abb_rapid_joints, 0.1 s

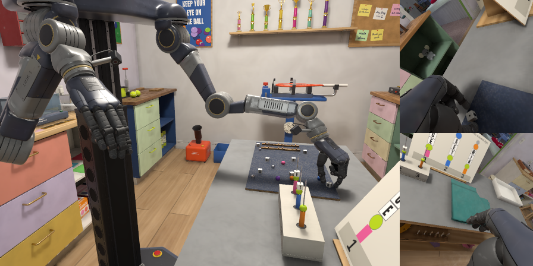R joints 83 29 -75 140 29 -104 18, 355 -239 250, 0 0 -100, 100 0 0, 96, tips 15 -12 123, 21 106 124, 4 106 125, -13 107 122, -28 104 102. L joints 20 41 2 43 22 -54 -41, 641 345 27, 0 0 -100, -98 19 0, 13, tips 15 -27 125, 15 -67 126, 7 -44 74, -10 -40 66, -22 -39 59. Torso joints 667. Base. Camera 826 -493 412, -64 72 -28, 75 66 -2
T_ROB_R: MoveAbsJ [82.7,29.0,-74.8,139.9,28.7,-104.3,18.1], vmax, fine, tool0;
T_ROB_R: g_MoveTo 96.0;
T_ROB_R: Set_thumb [14.9,-12.0,123.1];
T_ROB_R: Set_index [21.1,105.6,124.2];
T_ROB_R: Set_middle [4.0,106.3,125.3];
T_ROB_R: Set_ring [-12.5,106.7,121.6];
T_ROB_R: Set_little [-28.2,104.3,102.2];
T_ROB_L: MoveAbsJ [20.0,41.1,2.1,42.5,22.2,-53.6,-41.1], vmax, fine, tool0;
T_ROB_L: g_MoveTo 13.2;
T_ROB_L: Set_thumb [14.6,-27.0,124.6];
T_ROB_L: Set_index [15.0,-66.7,125.8];
T_ROB_L: Set_middle [6.8,-43.7,73.9];
T_ROB_L: Set_ring [-9.8,-40.1,65.6];
T_ROB_L: Set_little [-21.7,-39.1,59.2];
Set_torso [667.4];
Set_base [0.0,0.0,0.0];

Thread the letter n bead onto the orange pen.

T_ROB_L: MoveAbsJ [20.0,41.1,2.2,42.1,22.3,-53.1,-41.5], vmax, fine, tool0;
T_ROB_L: g_MoveTo 13.5;
T_ROB_L: Set_thumb [14.8,-26.7,124.6];
T_ROB_L: Set_index [14.5,-66.4,125.8];
T_ROB_L: Set_ring [-9.9,-40.2,65.4];
T_ROB_L: Set_little [-21.4,-39.2,58.5];
Set_base [0.1,0.0,0.0];
